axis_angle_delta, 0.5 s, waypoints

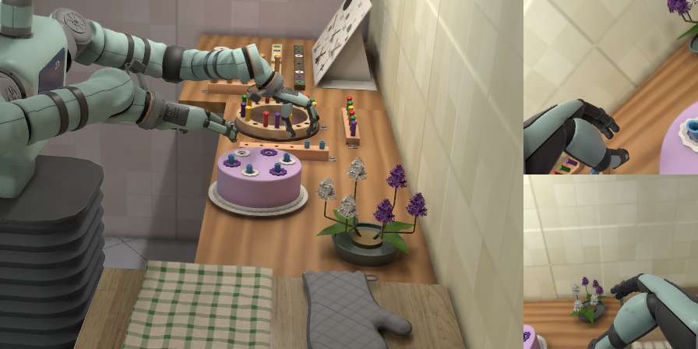R 441 -212 284, 33 69 -64, 93 -34 12, 81, tips 13 -10 103, 18 89 104, 3 90 105. L 609 217 128, 18 3 -98, -97 -13 -18, 24, tips 12 -21 105, 20 -57 105, 5 -58 105. Base. Camera 596 -1657 857, -4 91 -41, 100 6 4

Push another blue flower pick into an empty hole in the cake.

right position: 0.0 0.0 0.0; rotation: -0.52 -0.81 -0.26 0.1
left position: 1.6 12.9 -4.7; rotation: 0.07 -0.20 0.98 19.3; gripper: 2.3; thumb: 0.0 0.0 0.0; index: 0.0 0.0 0.0; middle: 0.0 0.0 0.0
